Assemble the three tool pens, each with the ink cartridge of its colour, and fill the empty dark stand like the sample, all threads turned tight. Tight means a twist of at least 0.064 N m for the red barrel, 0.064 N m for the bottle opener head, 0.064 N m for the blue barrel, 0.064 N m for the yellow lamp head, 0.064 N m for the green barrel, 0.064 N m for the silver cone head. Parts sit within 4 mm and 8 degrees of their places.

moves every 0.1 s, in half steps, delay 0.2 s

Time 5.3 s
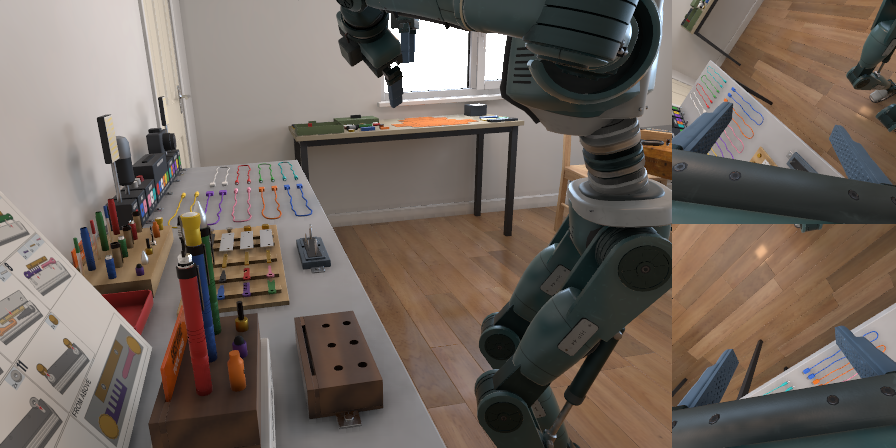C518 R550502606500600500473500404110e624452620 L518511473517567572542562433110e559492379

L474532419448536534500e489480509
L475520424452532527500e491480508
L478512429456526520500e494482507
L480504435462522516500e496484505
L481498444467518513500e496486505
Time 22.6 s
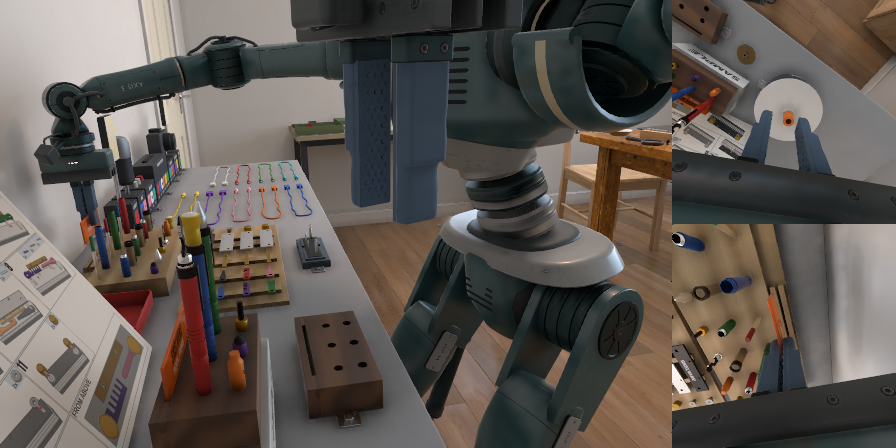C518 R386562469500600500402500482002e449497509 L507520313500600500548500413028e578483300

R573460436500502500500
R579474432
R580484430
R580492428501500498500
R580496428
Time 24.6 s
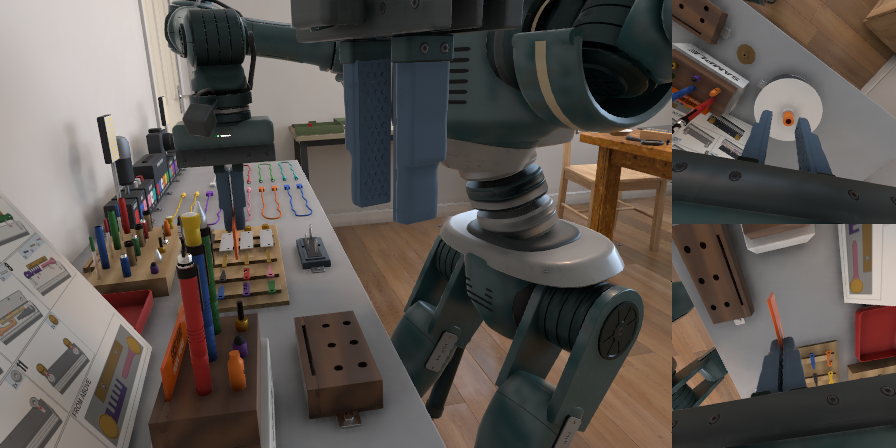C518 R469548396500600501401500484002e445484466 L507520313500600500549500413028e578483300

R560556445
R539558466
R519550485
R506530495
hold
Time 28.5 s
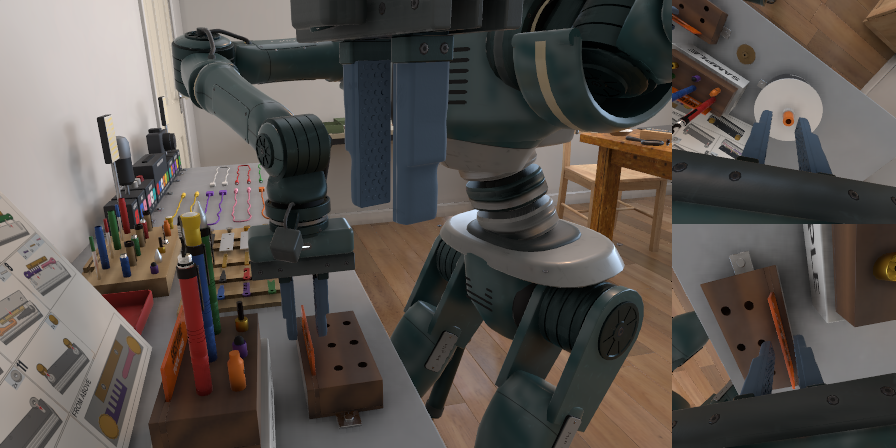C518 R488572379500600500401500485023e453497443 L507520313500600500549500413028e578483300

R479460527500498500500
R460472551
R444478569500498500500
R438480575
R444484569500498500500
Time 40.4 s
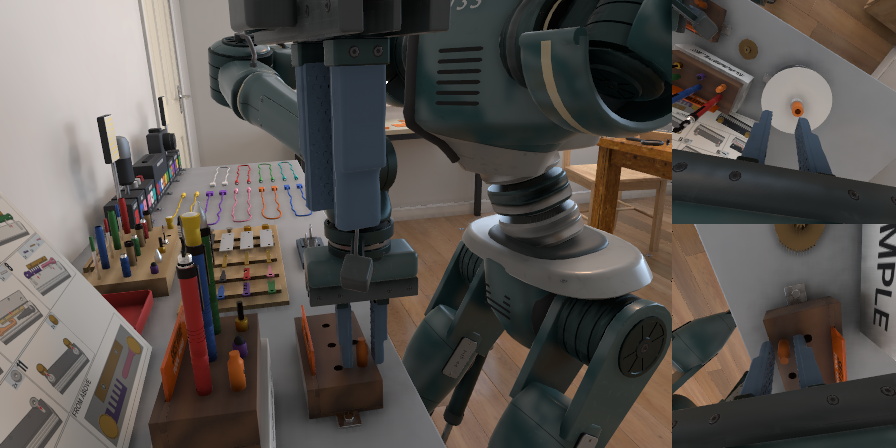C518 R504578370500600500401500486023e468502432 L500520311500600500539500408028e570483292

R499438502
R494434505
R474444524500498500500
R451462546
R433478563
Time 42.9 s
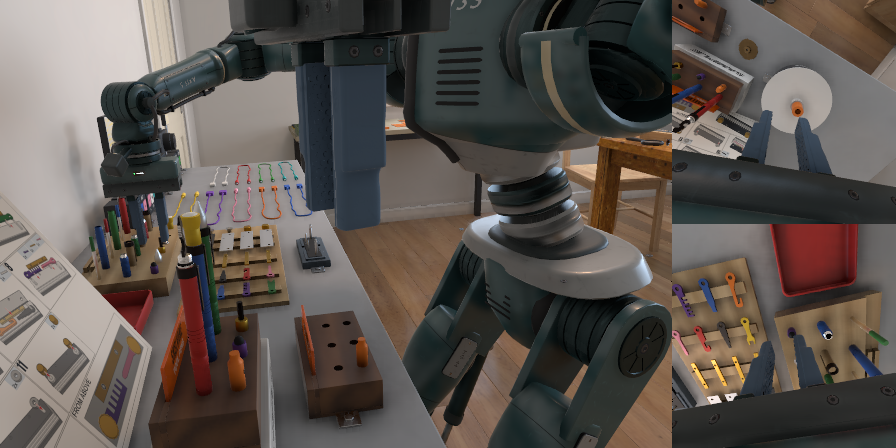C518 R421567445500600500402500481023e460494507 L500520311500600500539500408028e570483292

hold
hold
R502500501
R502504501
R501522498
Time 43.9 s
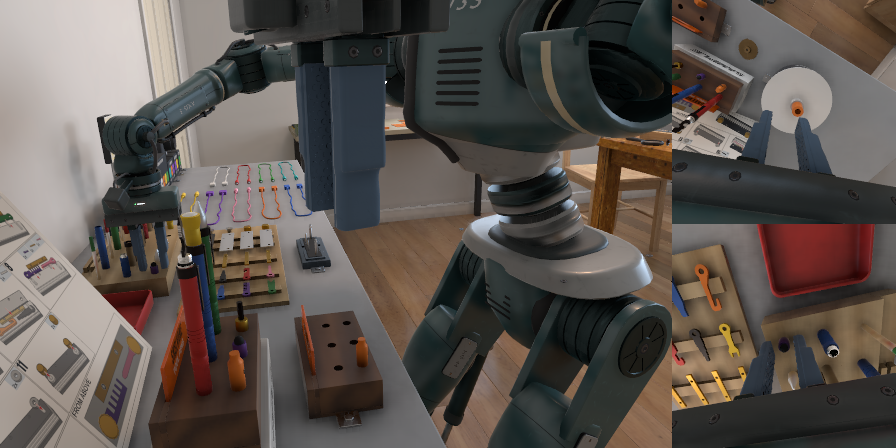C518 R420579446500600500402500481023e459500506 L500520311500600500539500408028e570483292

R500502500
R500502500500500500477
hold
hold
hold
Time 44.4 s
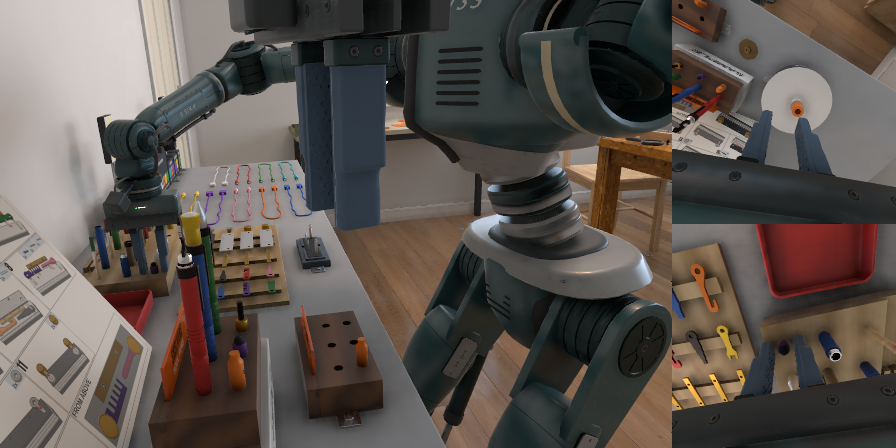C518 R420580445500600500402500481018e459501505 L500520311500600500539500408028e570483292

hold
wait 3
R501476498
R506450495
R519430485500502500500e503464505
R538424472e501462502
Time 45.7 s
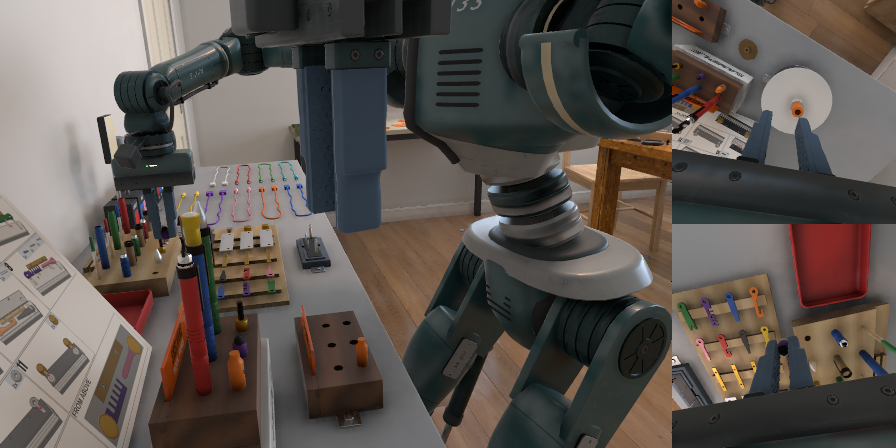C518 R432561436499600500402499482011e459491505 L500520311500600500539500408028e570484292

R582494437
R580498436
R580500436
R582500437500502500500e490492430
R582500437e493490427
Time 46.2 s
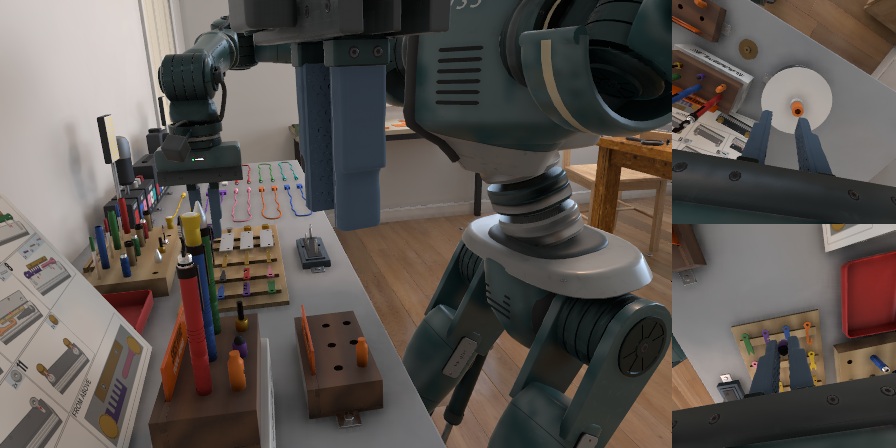C518 R454558419499600500401499483011e456489493 L500520311500600500539500408028e570483292

R582502437
R580502436
R580506436500502500500
R580512436
R580522436
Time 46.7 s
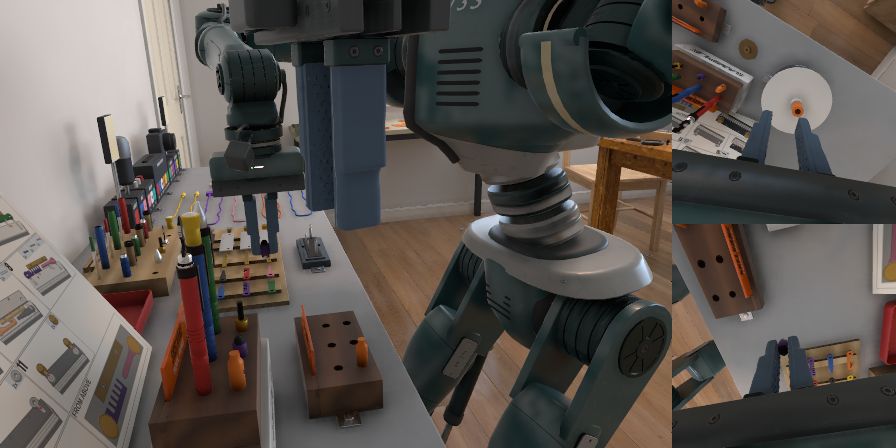C518 R476558402500600500401500484011e454488472 L500520311500600500539500408028e570483292

R577532440498500499500
R566548447
R555562456
R535562473498502499500
R516550488
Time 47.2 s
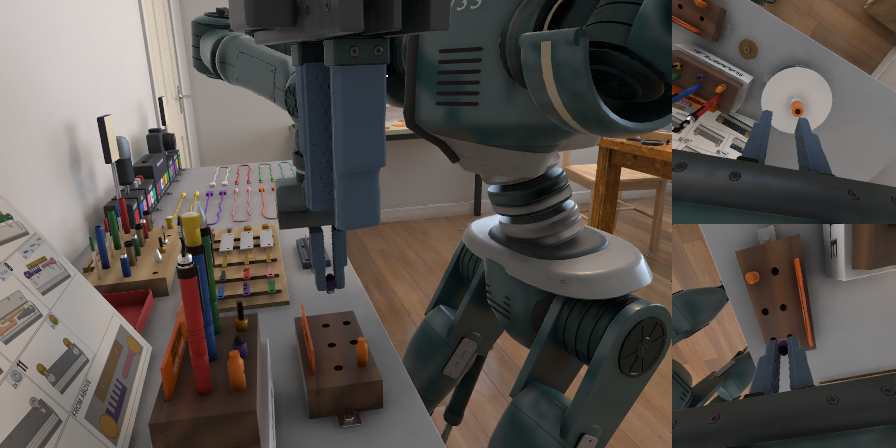C518 R497565385500600500401500485011e459493448 L500520311500600500539500408028e570483292

R503528497
hold
hold
hold
R500504500
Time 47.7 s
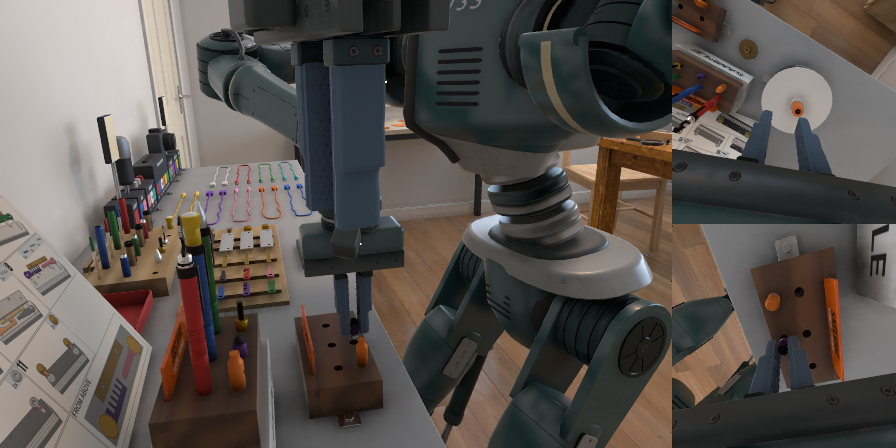C518 R502576382500600500401500486011e462500442 L500520311500600500539500408028e570483292

R498510499
R498510499
R500506500
R500506500
R500506500
R500504500
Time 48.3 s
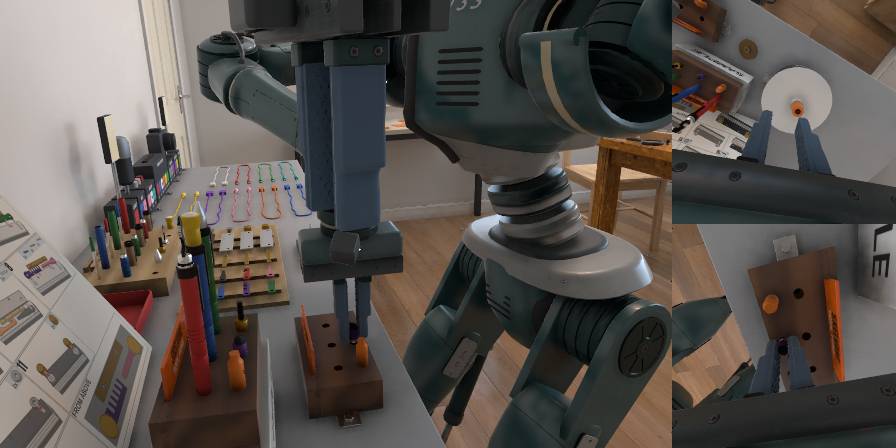C518 R502578382500600500401500486011e462501442 L500520311500600500539500408028e570483292

hold
hold
R500504500
R500506500500500500512
hold
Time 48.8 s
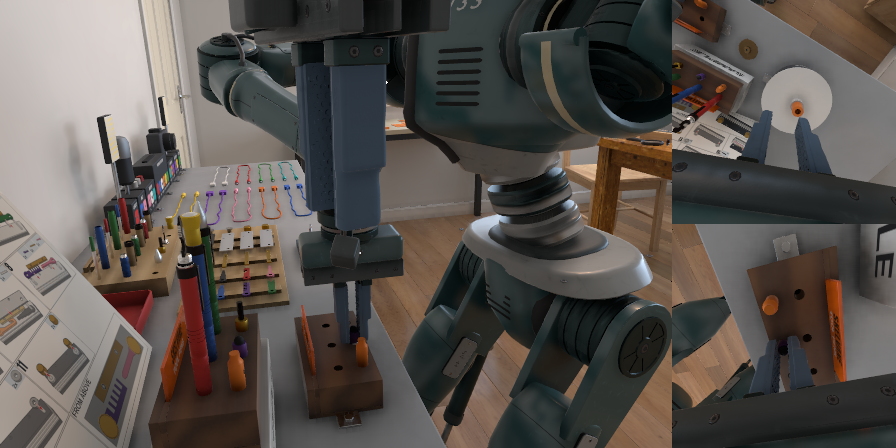C518 R502578382500600500401500486011e462501442 L500520311500600500539500408028e570483292

R500502500
hold
R500496500
R500474500
R498446501
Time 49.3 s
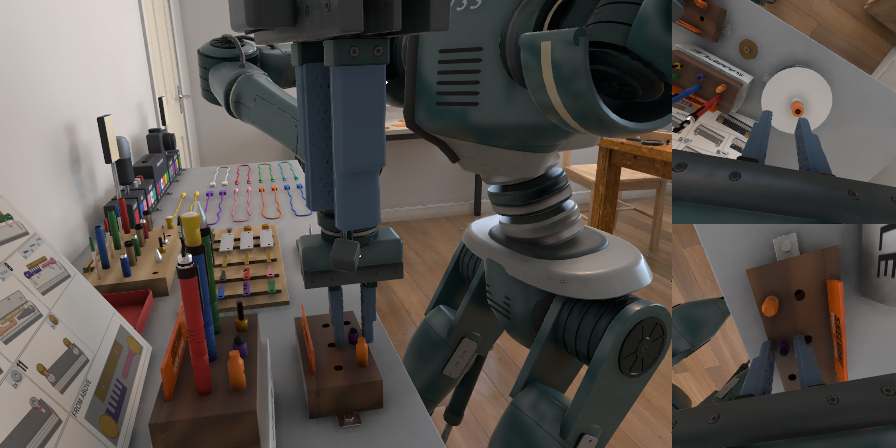C518 R502579382500600500401500486023e462502442 L500520311500600500539500408028e570483292

R491418510502498501500e493446515
R479408523
R458426544
R439456565
R426482578
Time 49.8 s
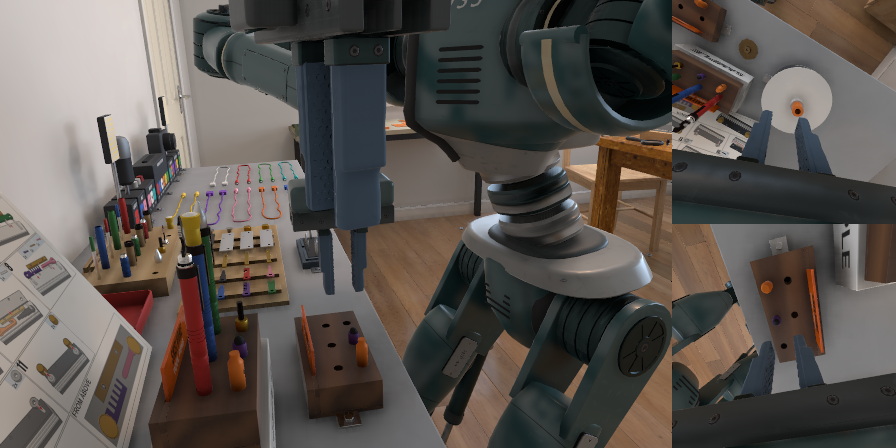C518 R498561385500600500401500485023e460492446 L500520311500600500539500408028e570483292

R424494579
R423500581501498498500
R421500581
R421502581
R424500579
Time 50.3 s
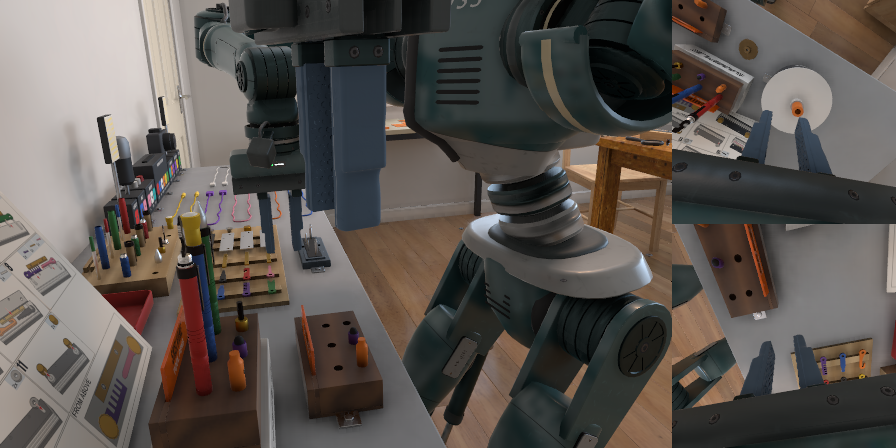C518 R478557406500600500401500484023e454488473 L500520311500600500539500408028e570483292

R424500579
R421500581500498500500e523500590
R421500581e526496579
R422500579
R422500579
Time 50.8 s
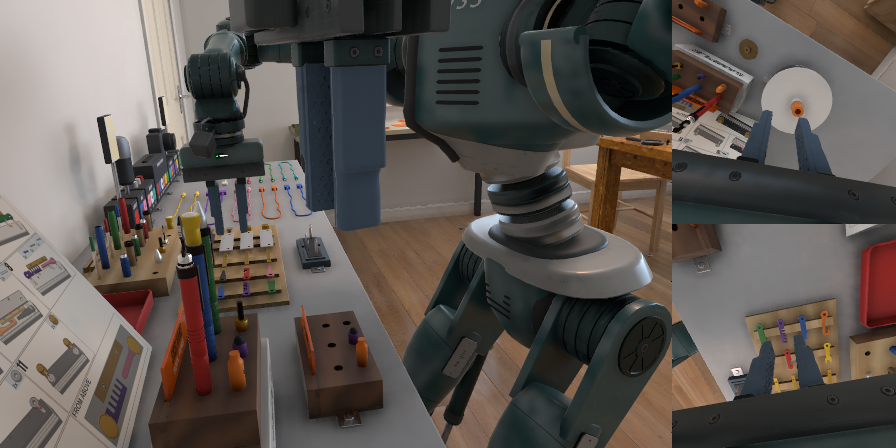C518 R457558428500600500401500483023e457489500 L500520311500600500539500408028e570483292

R422500579
R422500579500498500500
R422500579
R421500581
R422504579
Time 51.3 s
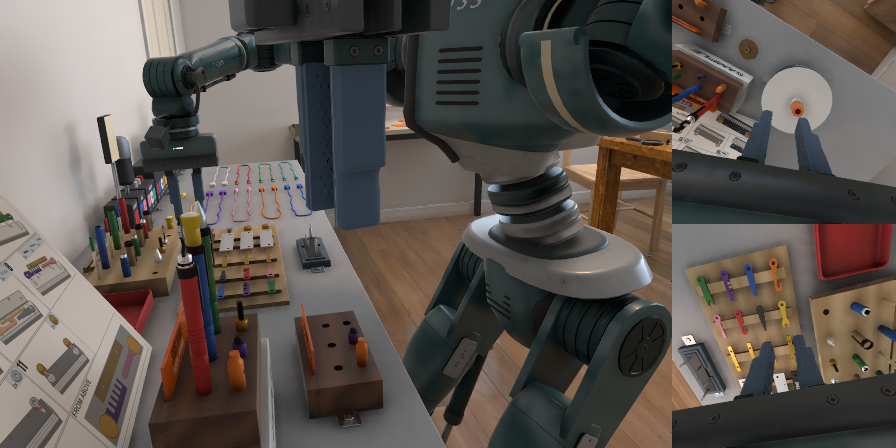C518 R435557450500600500402500482023e465491517 L500520311500600500539500408028e570483292

R428522572
R438542561500498500500e501508502
R461554538e497514497
R482552518e495514494
R495534503e497514497
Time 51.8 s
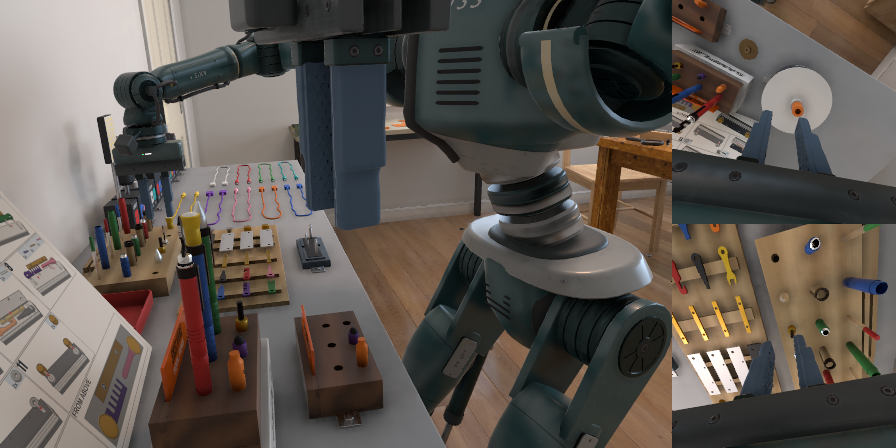C518 R417564469500600500402500482023e468494522 L500520311500600500539500408028e570483292

Re499504498
R500500500
hold
R500502500
R500516500
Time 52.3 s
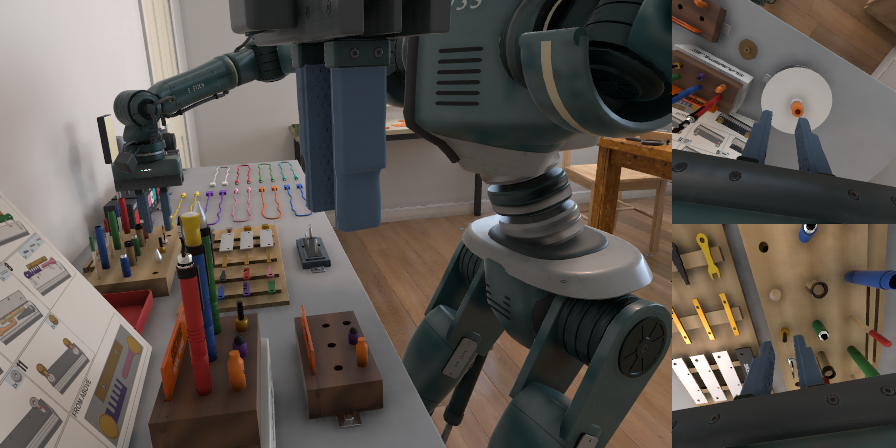C518 R415569470500600500402500481023e467496521 L500520311500600500539500408028e570483292

R498530499
R498536501
R498534499
R500528500
R500520500
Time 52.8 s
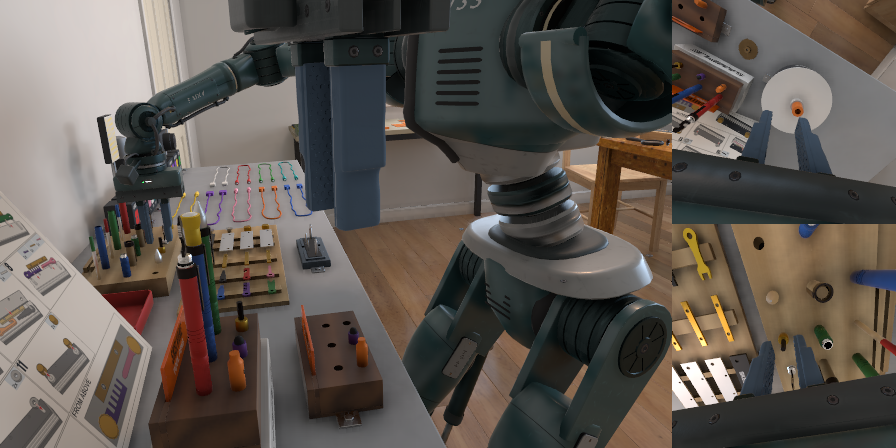C518 R415576470500600500402500481023e467498520 L500520311500600500539500408028e570483292

R500510500
R500504500
hold
R500500500500500500477
hold
hold
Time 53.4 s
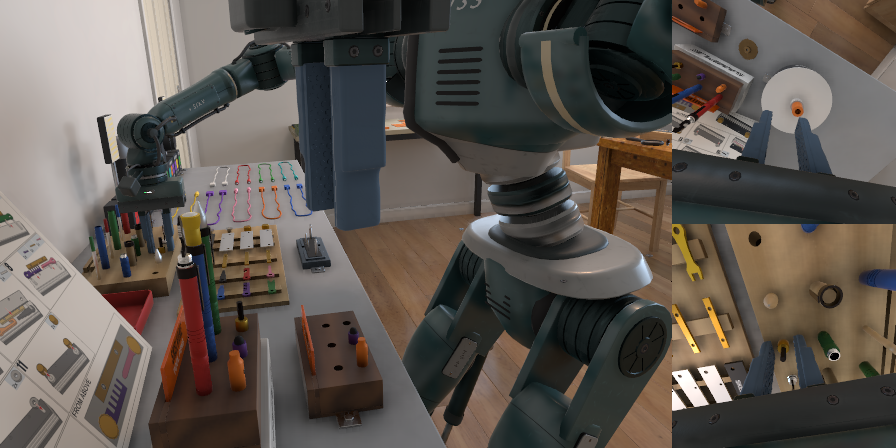C518 R415579470500600500402500481023e466500519 L500520311500600500539500408028e570483292

hold
hold
hold
hold
hold
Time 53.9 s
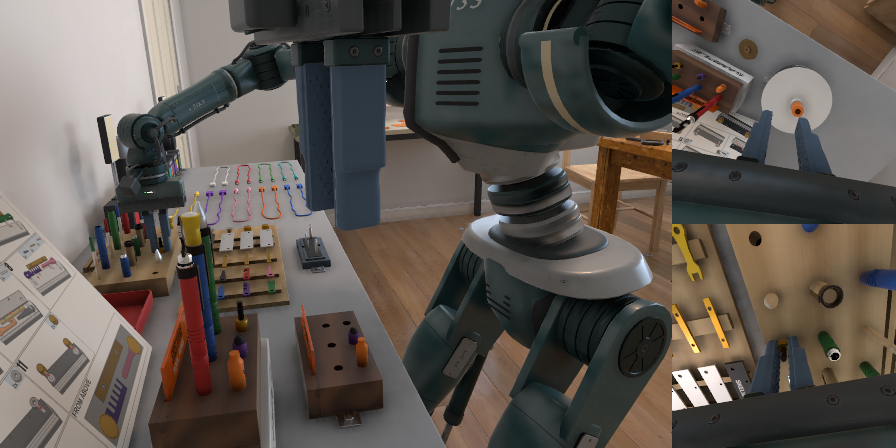C518 R415579470500600500402500481011e466500519 L500520311500600500539500408028e570483292

R501476498
R503450497
R517426486
R533418472
R549428456500502500500
R563448444
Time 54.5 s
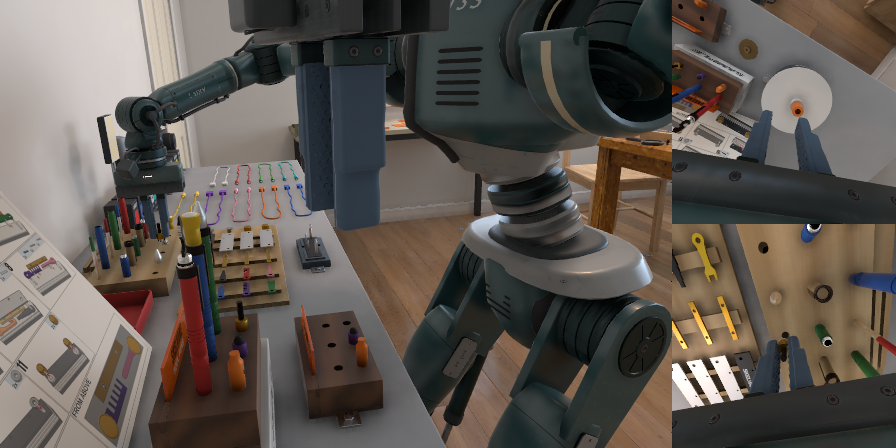C518 R417568468500600500402500482011e468495522 L500520311500600500539500408028e570483292

R574468435e493478488
R577482431
R578492429501502498500
R578498429
R580502430500500500500
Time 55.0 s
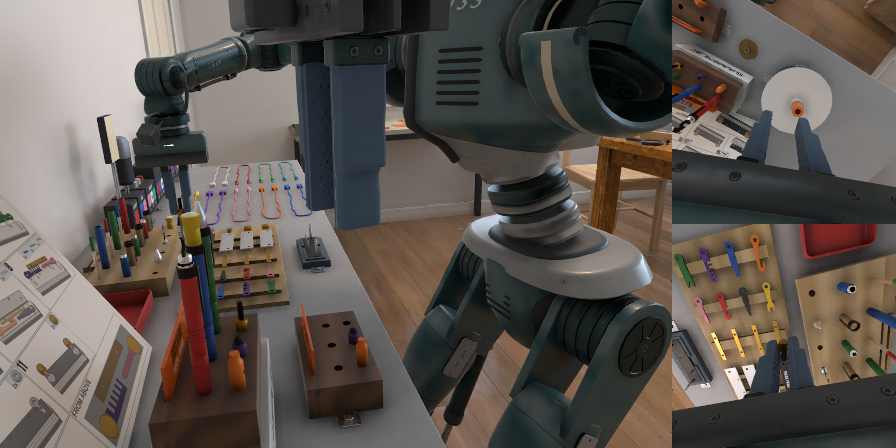C518 R434557453499600500402499482011e467490520 L500520311500600500539500408028e570483292

R580502430500500500500
R578500429
R575500431500502500500e473492438
R578500429e474488427
R578500429e476490420
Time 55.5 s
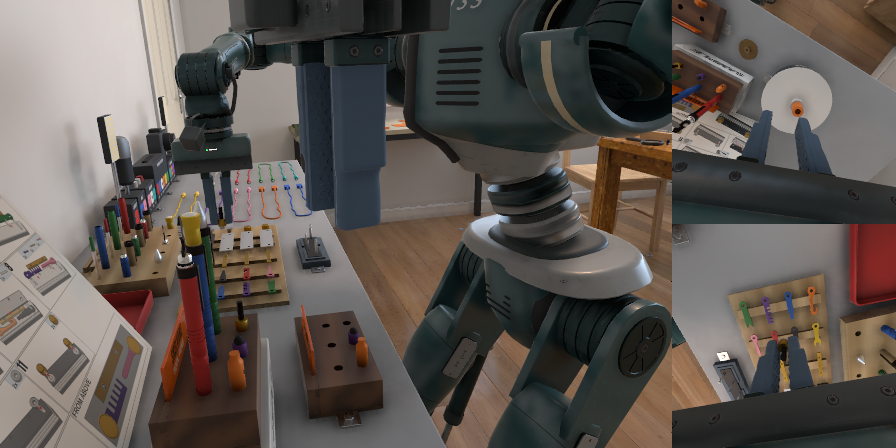C518 R455557434500600500401500483011e461490508 L500520311500600500539500408028e570483292

R578500429
R578500429500502500500
R578504429
R578508429
R575518431
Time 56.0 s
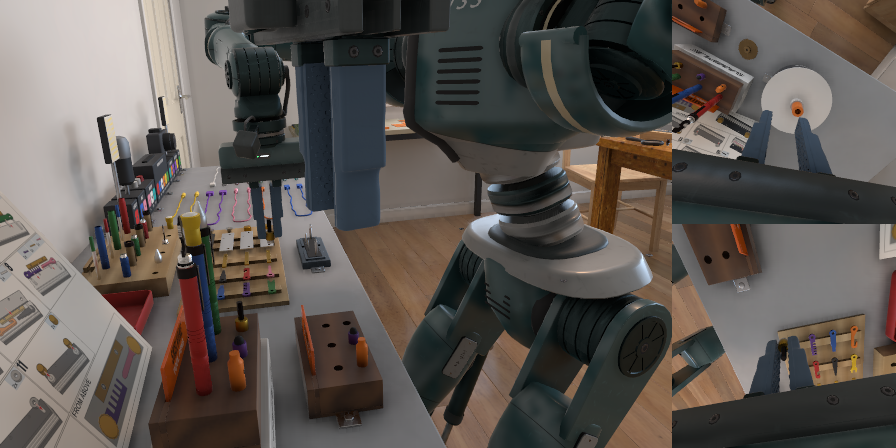C518 R476557415500600500401500484011e455488485 L500520311500600500539500408028e570483292

R570532435
R560554445
R549568456498502501500e516534425
R529566473
R512554489
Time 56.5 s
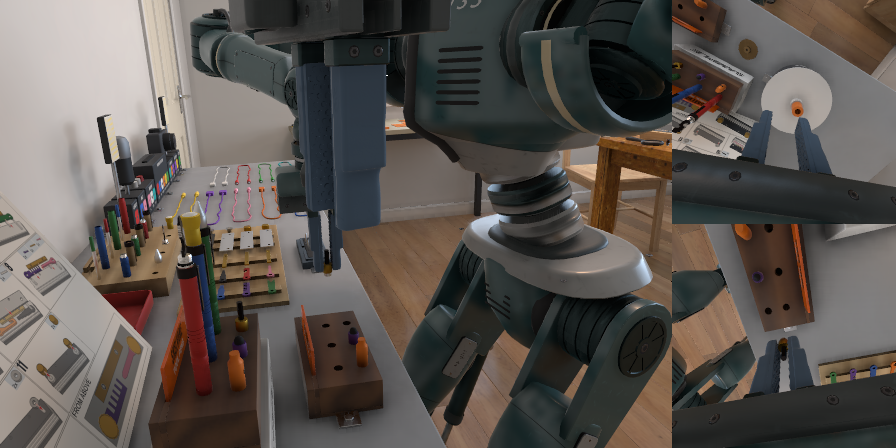C518 R496564397500600501401500485011e456493458 L500520311500600500539500408028e570483292

R502530499
R500510500
hold
hold
R498504499
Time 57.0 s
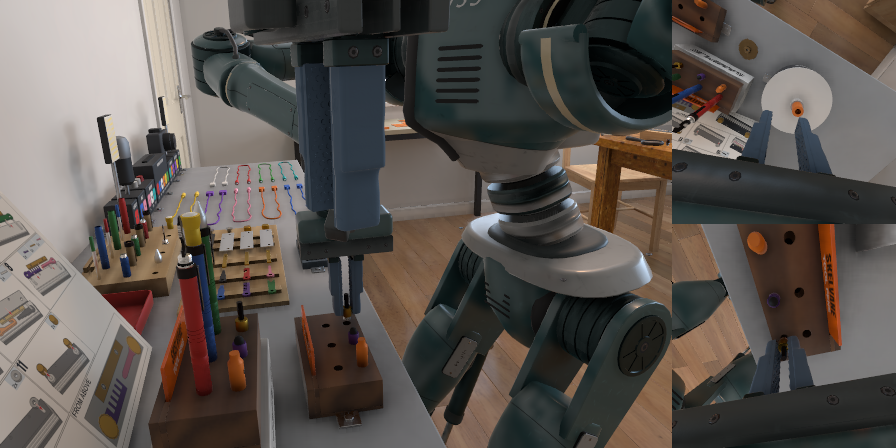C518 R500576393500600500401500486011e458499452 L500520311500600500539500408028e570483292

R498508499
R498508499
R498506499
R500506500
R500506500
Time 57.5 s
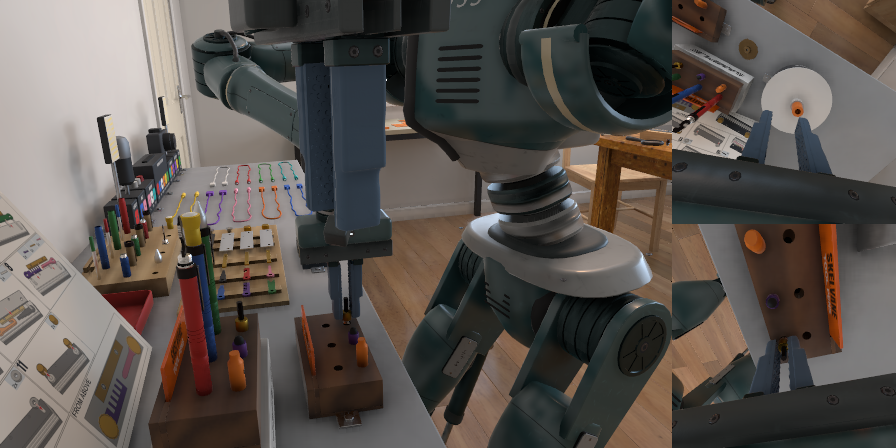C518 R500577393500600500401500486011e458499452 L500520311500600500539500408028e570483292

hold
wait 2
R500504500
R500506500500500500512
hold
hold
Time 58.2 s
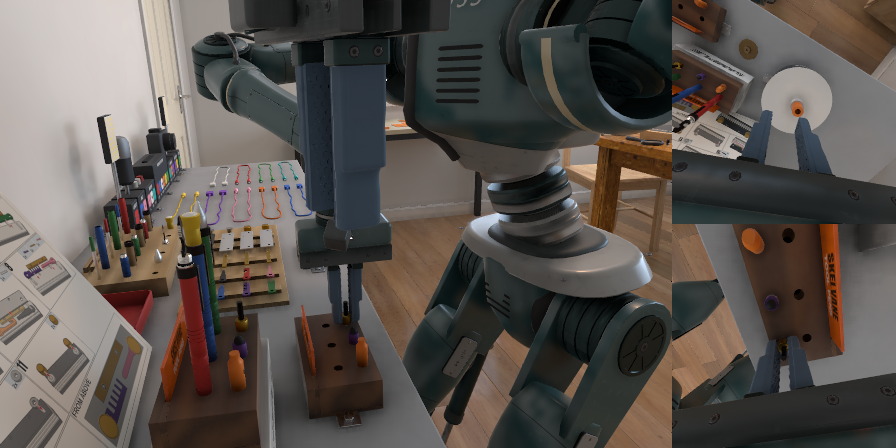C518 R500578393500600500401500486011e458500451 L500520311500600500539500408028e570483292

hold
R500496500
R500480500500498500500
R500462500
R500452500500496500500
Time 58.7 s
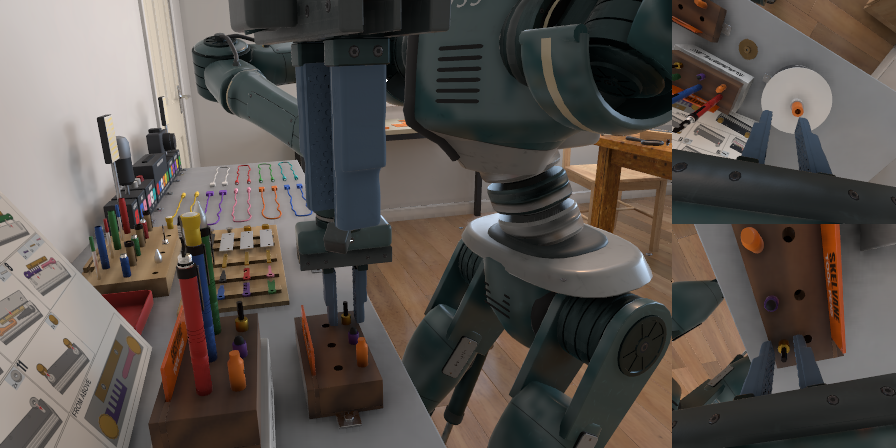C518 R500578393500600500401500485023e458500452 L500520311500600500539500408028e570483292

R496452501502496501497
R479460502502496501500
R459470504501496498500
R435476508501496498500
R418476509500494500500
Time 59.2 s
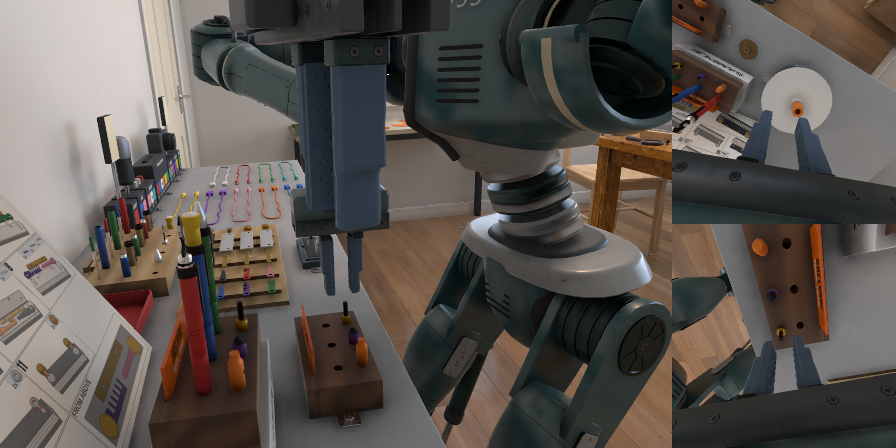C518 R498568393499600500402500482020e457494454 L500520311500600500539500408028e570483292

R410476508500492500500
R412478509500494500500
R424482509500496500500
R441486507500496500500
R467492505
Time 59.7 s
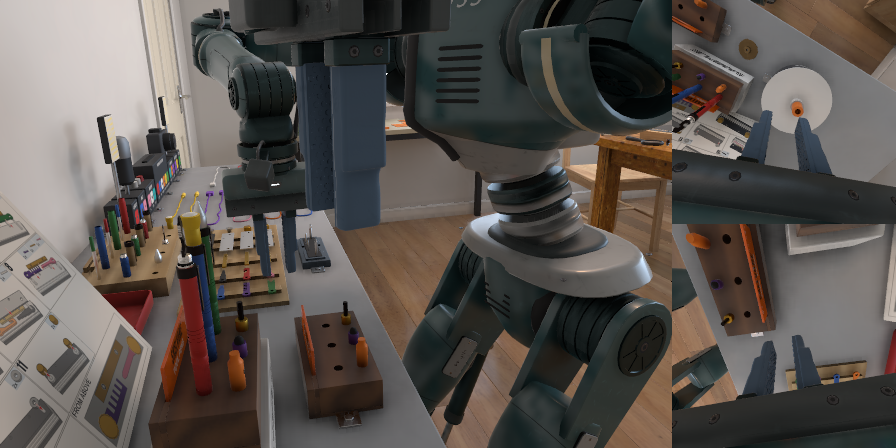C518 R477561396500600500403500477020e454491466 L500520311500600500539500408028e570483292

R489498501
hold
hold
hold
B502496494
B505489484
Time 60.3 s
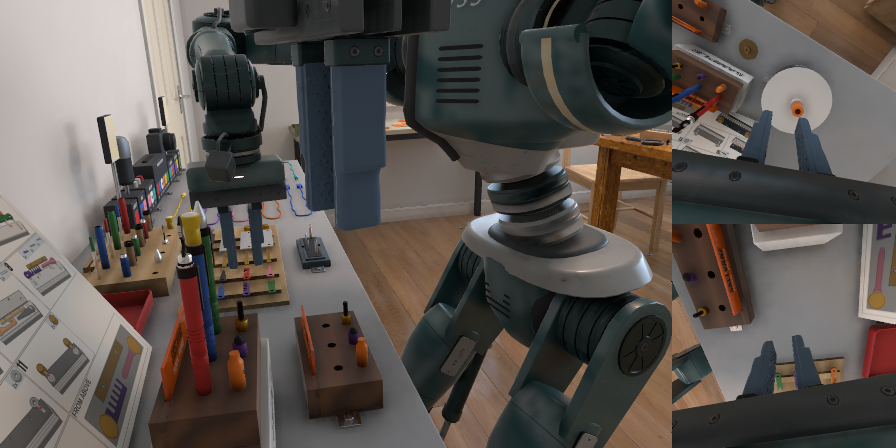C518 R469559397500600500403500475020e454490469 L500520311500600500539500408028e570483292

B508480473
B511474465
B513469458
B513467455
B513468455
